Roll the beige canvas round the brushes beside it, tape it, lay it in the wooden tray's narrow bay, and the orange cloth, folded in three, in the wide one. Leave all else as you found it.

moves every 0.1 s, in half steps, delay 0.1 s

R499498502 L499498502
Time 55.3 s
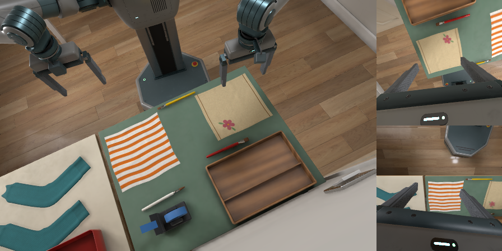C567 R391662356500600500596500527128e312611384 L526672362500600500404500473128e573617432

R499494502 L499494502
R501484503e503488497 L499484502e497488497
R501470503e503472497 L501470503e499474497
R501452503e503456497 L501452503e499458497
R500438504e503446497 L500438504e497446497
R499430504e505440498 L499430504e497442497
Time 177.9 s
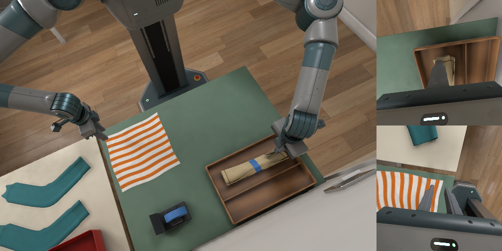C567 R384723336501600500458500591032e303634355 L561729314500600500541500409000e579636394

L504470505494538510500
L503482504491560516500
L503490504488574518500
L501492503483582518500
L501494503479584518500
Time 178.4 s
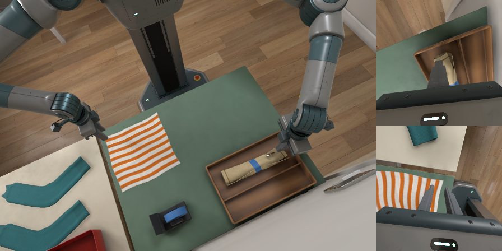C567 R384723336501600500458500591032e303634355 L561723314493600497517498401000e582634397

L501494503477586517500
L501494503474584518500
L501496503471584516500
L501496503467584514500
L501496503465584513500
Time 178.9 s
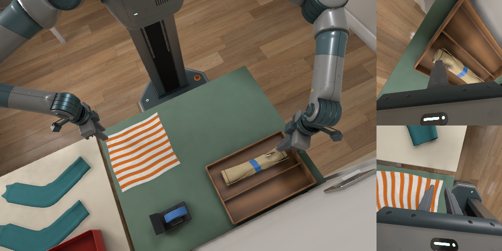C567 R384723336501600500458500591032e303634355 L561722314478597490463482409000e586638403

L501496503462582511500e510522524
L501494503460580510500
L498498503460576510500
L499508502468558508500
L501524503479536504500
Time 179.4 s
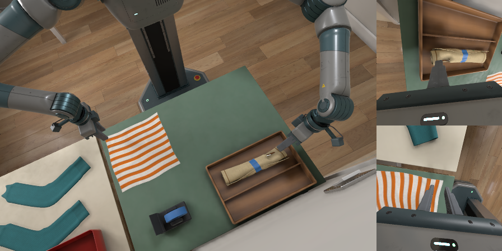C567 R384722336501600500458500591032e303634355 L561722314463592483425460447000e588642409

L501534503
L499538502
L499532502
L499522502
L501516503
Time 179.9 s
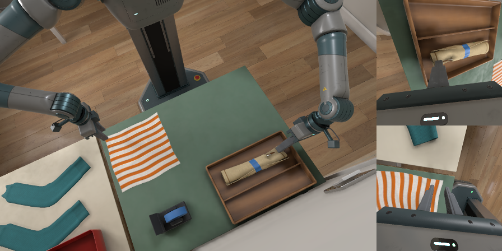C567 R384723336500600500458500591032e303634355 L561728314459589482419455463000e587647409

L501512503
hold
hold
hold
hold
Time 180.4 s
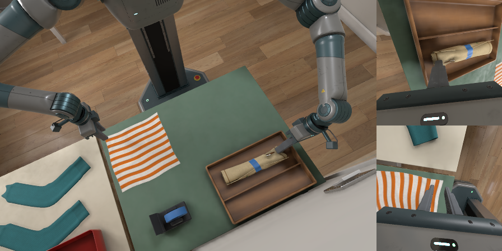C567 R384722336500600500458500591032e303634355 L561730314459589481419455463000e586648409

L498502503503500495500
L496504503505500491510
L495504502506502485508
L496508503508502482500
L496506500508500482504
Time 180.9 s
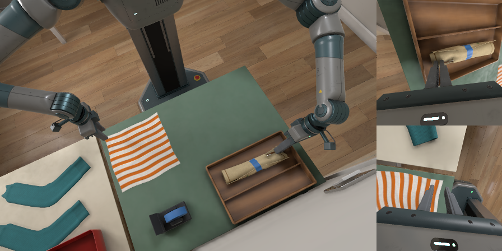C567 R383723336501600500458500591032e303634355 L561730314463591483417459462005e586647408

L496504500508500482508
L493504501509500484500
L495506502508500486506
L493504501507500488500
L495506502507500488504
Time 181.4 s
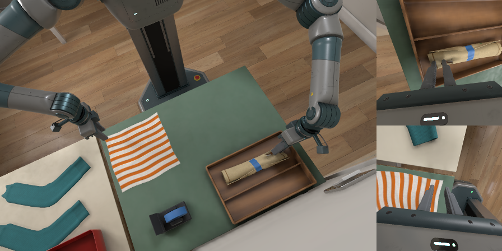C567 R383723336501600500458500591032e303634355 L560730313473595488413470461018e584644404

L493506501506500490500
L495506502505500491500
hold
L496504503502500497500
hold
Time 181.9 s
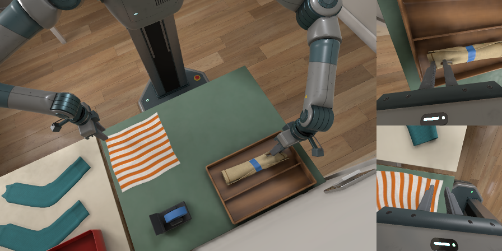C567 R384723336501600500458500591032e303634355 L559730313479597491411477460022e583642401

hold
hold
L498490503
L498478503500500500490
L502476508502500497500
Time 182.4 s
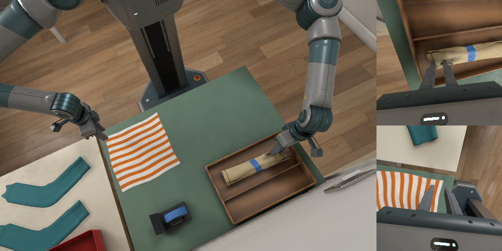C567 R384723336500600500458500591032e303634355 L559730313480598491411478460017e583642400

L508480511502500492488
L511488517505500487500
L511494517506500485500
L508496514
L504500509
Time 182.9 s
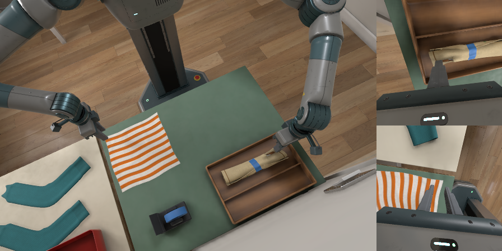C567 R384722336501600500458500591032e303634355 L560727315486599494410485459000e584639401

L502512505
L500524504
L500528504
L501522503500500500510
L499512502501500498507
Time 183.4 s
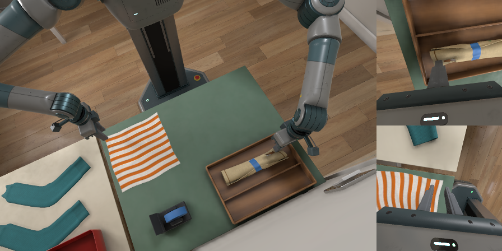C567 R384723336500600500458500591032e303634355 L560731315487599495410486459000e583640400

L497506501502500497500
L496504500503500495500
L496504500503500495508
L494502499503500495500
L495504502503500495505
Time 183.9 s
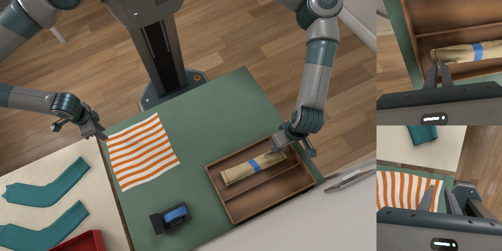C567 R384723336501600500458500591032e303634355 L560731315490599496409489459011e582640399

L493504501
L493502501502500497505
L493502501
L494502499501500498506
L494502499501500498500
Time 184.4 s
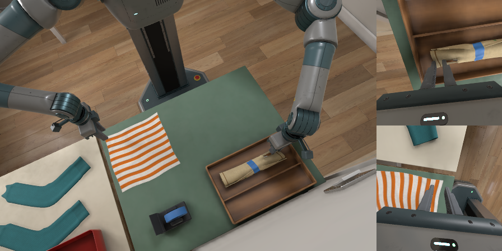C567 R384723336501600500458500591032e303634355 L559731315493600497409492459024e580640397

L494502499
L496500500499500497500
hold
hold
hold
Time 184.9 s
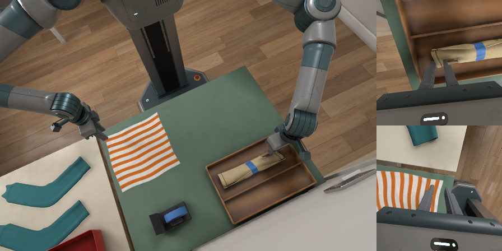C567 R384723336501600500458500591032e303634355 L558731314494600497409494459024e580640396

hold
L502494505
L502484505
L504472505
L501464503499500502490
L498468499499500506488
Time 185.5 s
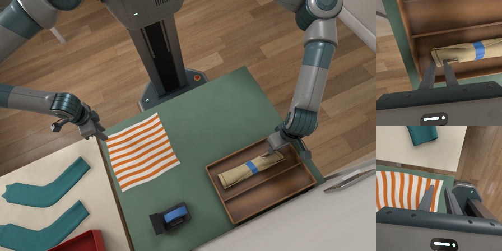C567 R384723336501600500458500591032e303634355 L558729314494600497409494459020e580639396

L496478495496500511486
L493488492493500517500
L491494491492500518500
L492498493492500514500
L495500497495500509500
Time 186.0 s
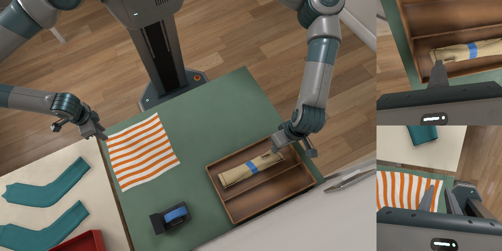C567 R384723336501600500458500591032e303634355 L557726313486599494410485459000e582638398

L497512501
L499522502
L501528503
L501526503
L501522503
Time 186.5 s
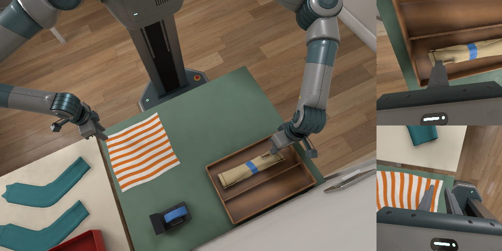C567 R384723336501600500458500591032e303634355 L556729312484598493410482459000e582641399

L501516503
L501510503
hold
hold
hold
L499506502501500498510
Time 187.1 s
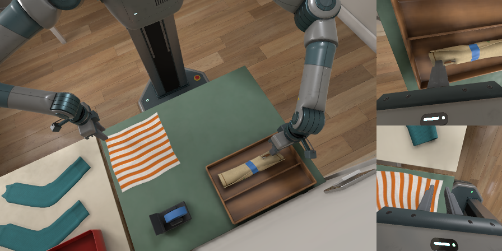C567 R383723336501600500458500591032e303634355 L556731312484598493410482459000e581642399

L497506501502500497509
L496506503504500493500
L496508503504500493503
L495508502504500493500
L495506502503500495506
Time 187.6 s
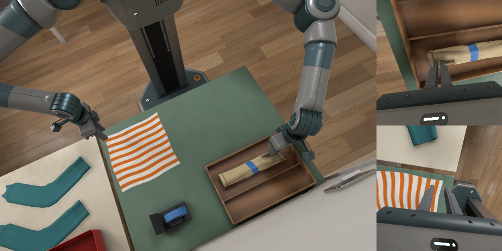C567 R383723336501600500458500591032e303634355 L556731312486599494410485459007e580641397

L493506501503500495500
hold
L495506502
hold
hold
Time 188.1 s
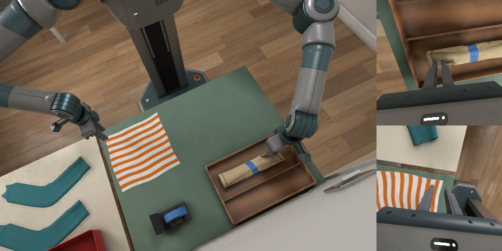C567 R384723336501600500458500591032e303634355 L555731312490599496410489459012e579641395

hold
hold
L496506503500500500504
L495506502501500498507
hold
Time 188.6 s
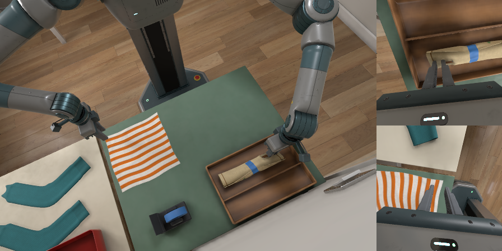C567 R383723336501600500458500591032e303634355 L555731312490599496409489459016e578641395

L496506503501500498506
L495506502501500498500
L495506502501500498506
L495506502
L495506502501500498506
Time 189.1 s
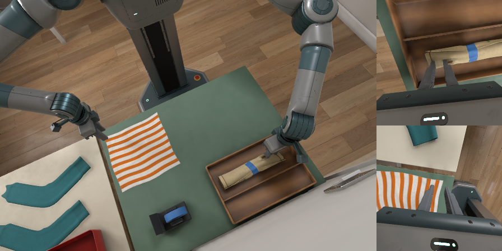C567 R383723336501600500458500591032e303634355 L554731311492600496409491459024e577640394

L495506502e491500491
L493506501500500500507e492496489
L493506501500500500500e491502491
L493506501500500500506e491502491
L493506501
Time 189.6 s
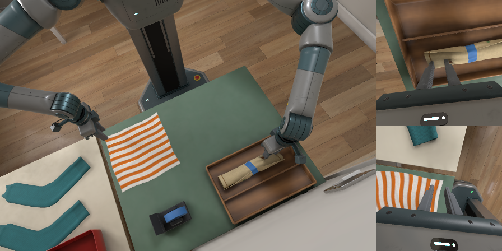C567 R384723336501600500458500591032e303634355 L553731311494600497409493459031e577639393

L493506501500500500507
L493506501
L493506501
hold
hold
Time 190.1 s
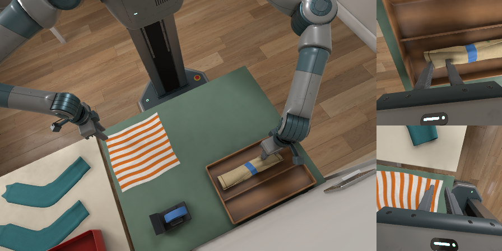C567 R383723336501600500458500591032e303634355 L552731310495600497409494459038e576639392

hold
L500502504
L500496504
L502488505
L503480504501500503490
L499480502
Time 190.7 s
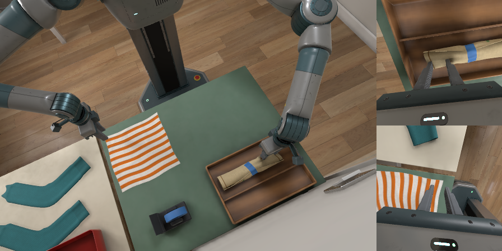C567 R384723336501600500458500591032e303634355 L552731311495600497409494459040e576639392

L494484499499500502490
L489492499498500503490
L488496498497500505495
L492498498
L496500500
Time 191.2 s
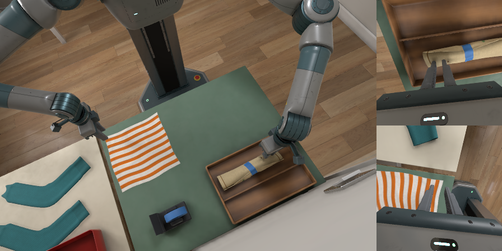C567 R383722336501600500458500591032e303634355 L551728310493600497409492459018e576638392

L499504502
L499508502
L501512503
L501512503
L501514503
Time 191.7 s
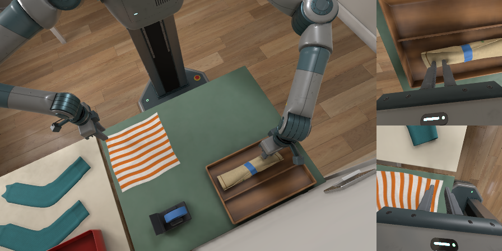C567 R384723336501600500458500591032e303634355 L550730310491600496409491459018e576639392

L501512503500500500503
L499510502
L497506501501500498505
hold
L497504501501500498505
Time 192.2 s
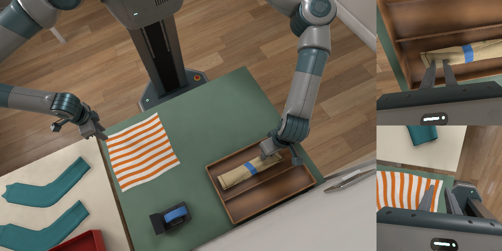C567 R383722336501600500458500591032e303634355 L550731310492600497409491459022e575640391

L496504500
L495504502501500498505
L493504501
L493504501501502498506
L493504501
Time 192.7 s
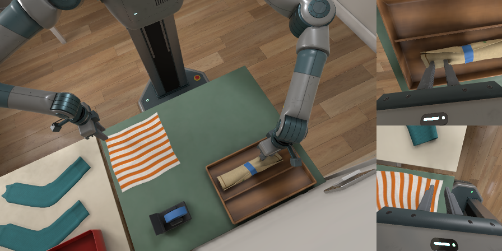C567 R384723336501600500458500591032e303634355 L550731309493600497409493458027e575640390

hold
L497504501500500500500
L497504501
hold
hold
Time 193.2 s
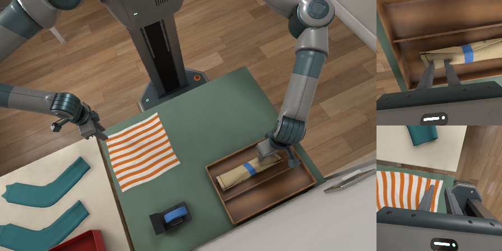C567 R384723336501600500458500591032e303634355 L549731309494600498409494459030e574640390

hold
L498498503499500502496
L498490503
L501468503
L499448502500498500497
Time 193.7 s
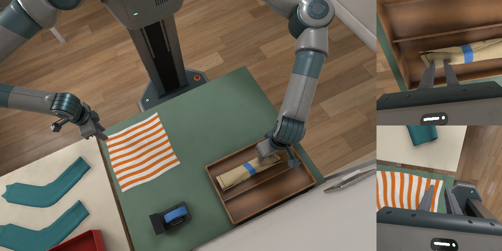C567 R384723336501600500458500591032e303634355 L549731309494600498409494459026e574639390

L497436498500488500500
L487440495502474501500
L479458488503452499500
L472472484505432498500
L467484482505418498500
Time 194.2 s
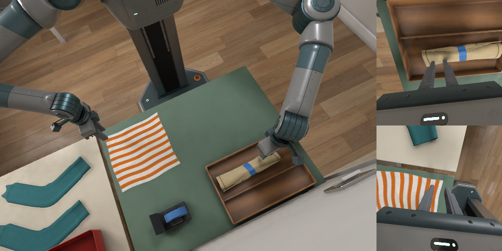C567 R383722336501600500458500591032e303634355 L547722308494600498414494449023e575635389

L465490481505412498496
L463492480505410498500
L464492478504408497497
L464492478504408497500
L464492478504408497500
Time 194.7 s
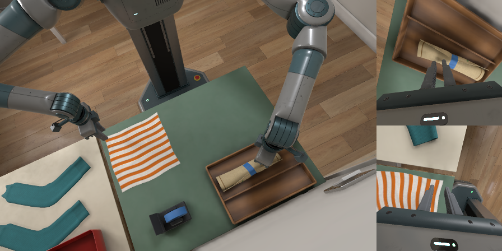C567 R383723336500600500458500591032e303634355 L541720304497600499454498411017e569634384

L463492480504408497500
L463492480502408497495
L462492479502408497500
L466494479502412497500
L474494485501436498500
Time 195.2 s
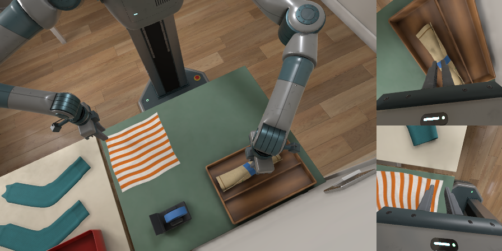C567 R383723336500600500458500591032e303634355 L534719299499600500514500401012e562634378

L486496492
L494498499498484499500
L499498502
hold
hold
